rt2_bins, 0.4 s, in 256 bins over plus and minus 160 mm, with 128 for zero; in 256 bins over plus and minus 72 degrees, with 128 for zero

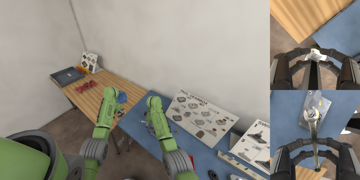R 515 2 120, -1 0 -100, -100 -1 1, 8, tips 18 -12 129, 18 11 129, -18 13 129, -18 -10 128. L 494 271 160, 0 0 -100, 44 -90 0, 20, tips 18 18 130, 18 -18 131, -18 -18 130, -18 18 130. Base. Camera 111 22 830, 72 18 -67, 24 -97 0

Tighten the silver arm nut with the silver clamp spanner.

0 158 119 129 128 128 80 255 128 128 128 128 128 128 128 128 128 128 128 128 128 129 128 128 128 128 214 128 128 128 128 128 128 128 128 128 128 128 128 128 128 128
